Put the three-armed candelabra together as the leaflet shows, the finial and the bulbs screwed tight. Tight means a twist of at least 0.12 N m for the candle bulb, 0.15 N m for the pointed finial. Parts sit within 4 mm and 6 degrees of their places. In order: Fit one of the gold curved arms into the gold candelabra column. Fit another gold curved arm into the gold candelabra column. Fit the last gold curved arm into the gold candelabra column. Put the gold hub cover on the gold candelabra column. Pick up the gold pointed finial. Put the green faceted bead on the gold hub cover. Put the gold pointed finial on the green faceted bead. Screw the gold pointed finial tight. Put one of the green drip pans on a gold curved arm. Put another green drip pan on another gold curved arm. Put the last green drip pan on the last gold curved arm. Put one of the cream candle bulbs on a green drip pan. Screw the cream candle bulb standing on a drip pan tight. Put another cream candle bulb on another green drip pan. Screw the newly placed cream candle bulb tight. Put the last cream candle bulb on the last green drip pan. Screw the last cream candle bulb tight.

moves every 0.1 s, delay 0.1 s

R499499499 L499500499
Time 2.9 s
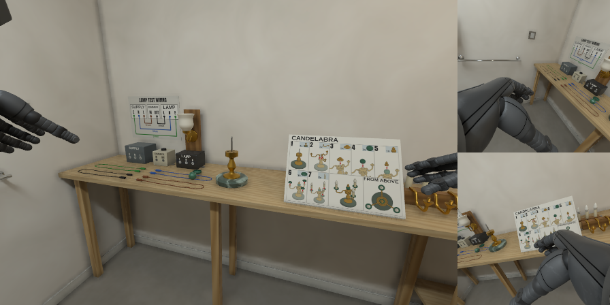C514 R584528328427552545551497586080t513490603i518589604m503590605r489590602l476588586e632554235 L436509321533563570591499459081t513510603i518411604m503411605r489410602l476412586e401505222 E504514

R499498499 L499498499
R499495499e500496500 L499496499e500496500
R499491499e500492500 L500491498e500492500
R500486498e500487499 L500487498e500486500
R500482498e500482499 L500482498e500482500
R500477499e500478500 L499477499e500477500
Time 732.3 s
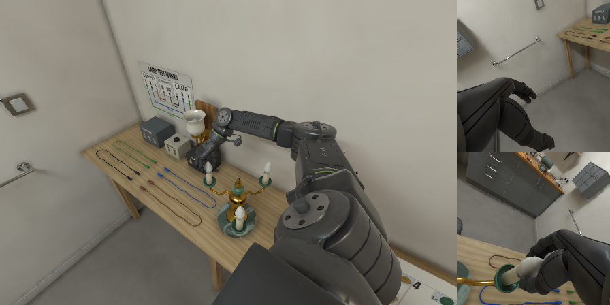C541 R482630380500600499412499453027t512516605i521557606m505556606r492534556l482533550e555572344 L388621221516596522581500441065t513499604i520422606m505422605r492466555l482467550e418547132 E447541

R502500500501556500500t502517496i499492498m500493497
R502499499500561500500t502515496l501500498
R501498498500560502500t501514496i498490497m500492497r500500498l501500498
R500498497500558502500i498489497r500500498
R499498497501557503500r500500498l500500498
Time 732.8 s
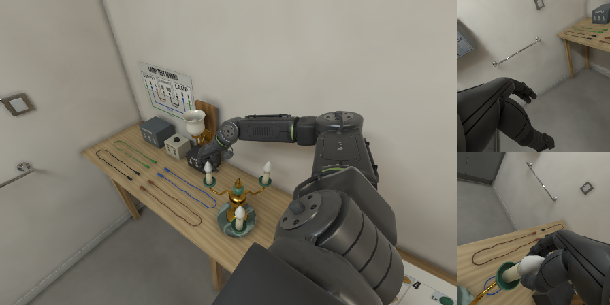C541 R483630380502600499401502514023t512521604i521557606m505556605r492534553l483533548e566563341 L388621221516596522581500441065t513499604i520422606m505422605r492466555l482467550e417547132 E447541

R499497497501558502500
R499497498502563502500t504514497r499500498l500500498e489512504
R499497499502566502500
R499496499503563501500
R499496499503554501500r500501498l500501499
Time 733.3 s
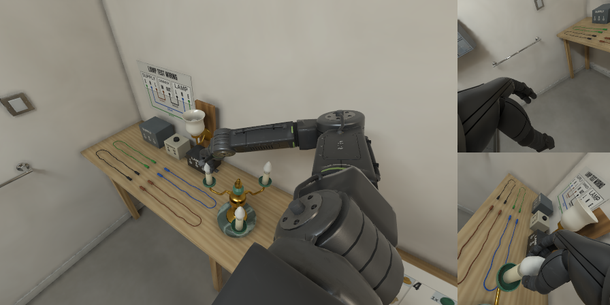C541 R483630379500600498451501587022t510521604i520556605m506556605r492533550l482533545e565564341 L388621221516596522581500441065t513499604i520422606m505422605r492466555l482467550e417546131 E447541

R499496499502536500500
hold
R499497499501508500500
Rt506516497i499492498m499493498r500501499l500501499
hold
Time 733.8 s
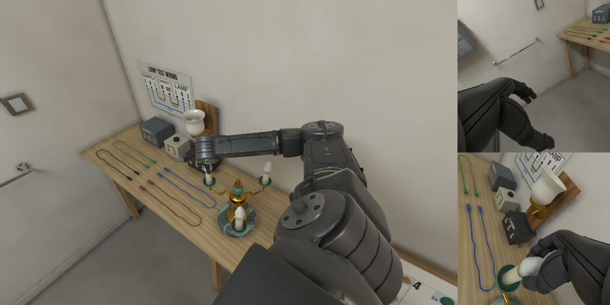C541 R483630379499600500497500600023t510520604i520556605m506555605r492534548l482534544e558571343 L388621221516596522581500441065t513499604i520422606m505422605r492466555l482467550e417546131 E447541

Rt506515497
R499497499500496500500t503507499i499496499m500496499
R499497499500490500500t500499500i499500500m501500500r500499501l500499501
R499497499500475500500t500499500i500501500m501501500
R499498499500457500500t500498499i500501499m501502499
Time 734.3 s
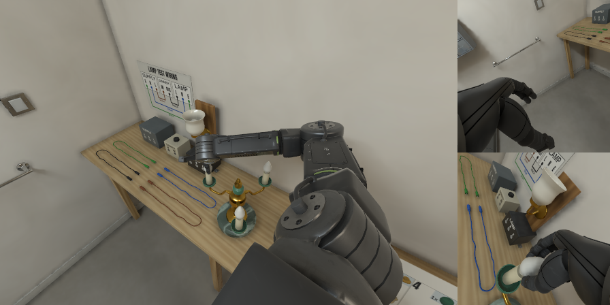C541 R483630379499600500494500600024t510519605i520557606m505556606r492535547l482534543e558570343 L388621221516596522581500441065t513499604i520422606m505422605r492466555l482467550e417547132 E447541

R500498499500443500500t500498499i500502499m500502499
R502499498500435500500t500497499i500503500m500503499
R502498499500434501500t501495500i500507500m500507500r500500502l500500502
R502498501501437501500t502497501m500507500r500500503l500500503
R501497503501440502500m500505500
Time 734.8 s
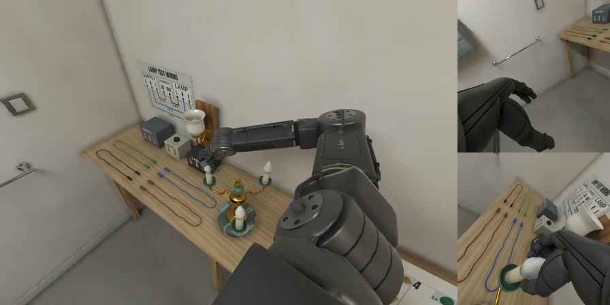C541 R483630379501600498429502570033t510515604i520560605m505561605r492534549l482534544e567561341 L388621221516596522581500441065t513499604i520422606m505422605r492466555l482467550e417547132 E447541

R500497504501441502500m500501500r500501504l501499504
R499497502500440503500t501501500m500499500r500500503
R498497500500442503500r500500503
R498496498499448503500l500500501
R499497498499464502500r500500501l500500501
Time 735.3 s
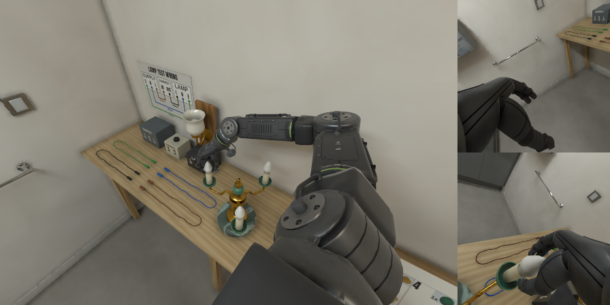C541 R483630380502600499400502495038t512514605i520564605m505565605r492534554l482533549e563565342 L388621221516596522581500441065t513499604i520422606m505422605r492466555l482467550e417547132 E447541

R500498498499480501500r500500501
hold
hold
hold
hold
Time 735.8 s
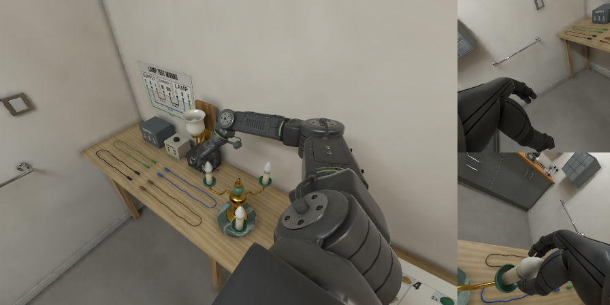C541 R483629380500600499407499464038t512514605i520564605m505565605r492534555l482533550e558569344 L388621221516596522581500441065t513499604i520422606m505422605r492466555l482467550e417546132 E447541

Rt500505500i500496500m500495500
hold
Rt500505500i500496500m500495500
Rt500502500i500496500m500495500
R501500499501501500500t500500499i500496500m500495500
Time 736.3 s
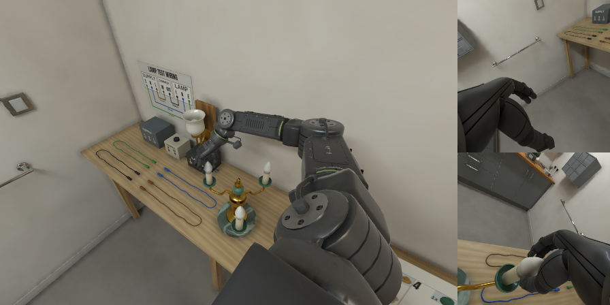C541 R482629380500600499407499464029t512518605i520560605m505560605r492534555l482533550e557569344 L388621221516596522581500441065t513499604i520422606m505422605r492466555l482467550e417547132 E447541

Ri500496500m500495500
Rt501505499i499499500m500499499
R501499499500503500500t501516497i499496499m500495498r500500498l500501499
R501499499500510500500t502525493i498491497m499491496l501500498
R501499499500519500500t503526492i499489497m499489496r500500497
